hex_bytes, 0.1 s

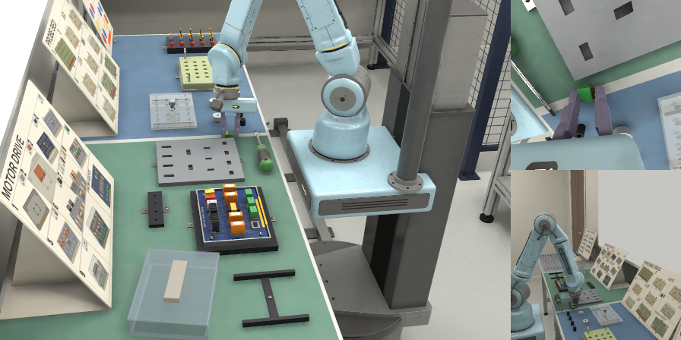R -47 836 1475, 0 96 -27, -100 0 2, 22. Base. Camera 852, 2 54 84, 100 -4 0

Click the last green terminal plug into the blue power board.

80E8007CF800800800FFF800800800
